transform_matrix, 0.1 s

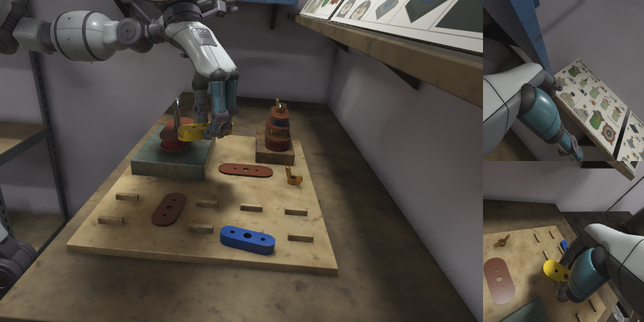R 583 27 151, -2 1 -100, 60 -80 -2, 30, tips 21 30 153, 29 80 154, 6 81 154. L 534 388 321, 73 -68 8, -62 -71 -34, 119, tips 21 13 152, 30 -130 154, 6 -130 154. Camera 651 -528 350, -1 90 -43, 100 5 7
right matrix: 0.799 0.601 -0.019 0.583 0.601 -0.799 0.011 0.027 -0.008 -0.020 -1.000 0.151; gripper: 0.030; thumb: 0.021 0.030 0.153; index: 0.029 0.080 0.154; middle: 0.006 0.081 0.154
left matrix: -0.293 -0.619 0.729 0.534 -0.200 -0.706 -0.679 0.388 0.935 -0.345 0.083 0.321; gripper: 0.119; thumb: 0.021 0.013 0.152; index: 0.030 -0.130 0.154; middle: 0.006 -0.130 0.154

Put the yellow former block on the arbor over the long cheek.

right matrix: 0.695 0.719 -0.023 0.570 0.719 -0.695 0.016 0.047 -0.005 -0.028 -1.000 0.169; gripper: 0.015; thumb: 0.024 0.067 0.140; index: 0.029 0.056 0.146; middle: 0.007 0.067 0.149
left matrix: -0.292 -0.619 0.729 0.534 -0.201 -0.706 -0.679 0.388 0.935 -0.345 0.081 0.321
